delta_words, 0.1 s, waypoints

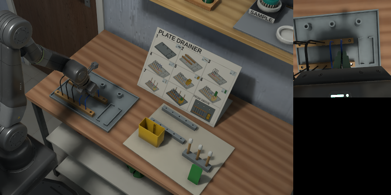R -203 1332 1119, 19 94 28, 83 0 -56, 3. Base. Camera 1429, 3 77 64, 100 -4 0

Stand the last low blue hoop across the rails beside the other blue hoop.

R down 7 near 2 tipnear 1 close 3 B500501500
